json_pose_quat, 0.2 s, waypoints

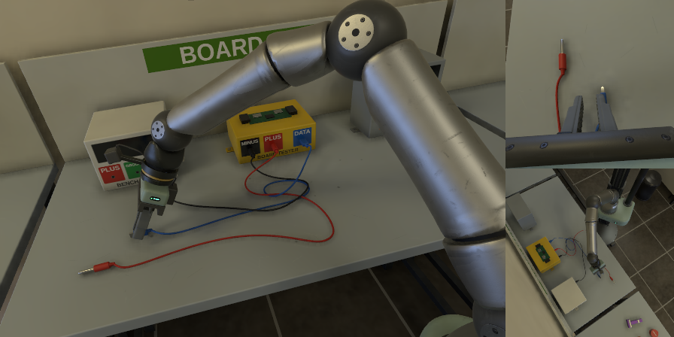R 653 134 895, 18 48 -86, 83 -54 -12, 18. Base. Camera 117 345 1377, 57 -60 -57, -76 -65 -8
{"arm": {"position": [0.653, 0.134, 0.895], "rotation": [0.175, -0.854, -0.447, -0.200], "gripper": 0.018}, "base": [0.000, 0.000, 0.000]}

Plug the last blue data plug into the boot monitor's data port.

{"arm": {"position": [0.655, 0.133, 0.891]}, "base": [0.000, 0.000, 0.001]}
